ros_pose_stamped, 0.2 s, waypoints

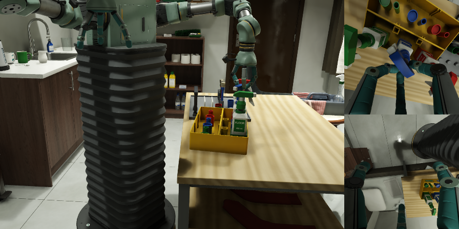R 339 -345 438, 0 0 -100, 0 100 0, 142, tips 0 -82 147, 71 41 147, -71 41 147. L 530 225 235, 0 0 -100, -99 10 0, 19, tips 0 26 145, 8 -10 142, -10 -10 142. Base. Camera 1130 -933 525, -62 72 -31, 75 66 1
right_pose: {position: {x: 0.3394, y: -0.3450, z: 0.4375}, orientation: {x: 0.000, y: -1.000, z: 0.000, w: 0.001}}
right_gripper: {position: 0.1421}
right_thumb: {thumb_x: 0.0000, thumb_y: -0.0818, thumb_z: 0.1467}
right_index: {index_x: 0.0707, index_y: 0.0408, index_z: 0.1467}
right_middle: {middle_x: -0.0707, middle_y: 0.0408, middle_z: 0.1467}
left_pose: {position: {x: 0.5299, y: 0.2254, z: 0.2353}, orientation: {x: 0.671, y: -0.742, z: 0.000, w: 0.001}}
left_gripper: {position: 0.0194}
left_thumb: {thumb_x: 0.0000, thumb_y: 0.0261, thumb_z: 0.1452}
left_index: {index_x: 0.0083, index_y: -0.0101, index_z: 0.1416}
left_middle: {middle_x: -0.0101, middle_y: -0.0095, middle_z: 0.1418}
base: {forward: 0.0000, left: 0.0000, turn_left: 0.000}

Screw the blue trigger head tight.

right_pose: {position: {x: 0.3386, y: -0.3446, z: 0.4378}, orientation: {x: 0.000, y: -1.000, z: 0.000, w: 0.000}}
left_pose: {position: {x: 0.5291, y: 0.2254, z: 0.2625}, orientation: {x: 0.683, y: -0.730, z: 0.000, w: 0.000}}
left_gripper: {position: 0.0459}
left_thumb: {thumb_x: 0.0000, thumb_y: 0.0324, thumb_z: 0.1464}
left_index: {index_x: 0.0263, index_y: -0.0161, index_z: 0.1456}
left_middle: {middle_x: -0.0266, middle_y: -0.0160, middle_z: 0.1460}
base: {forward: 0.0004, left: -0.0003, turn_left: 0.000}
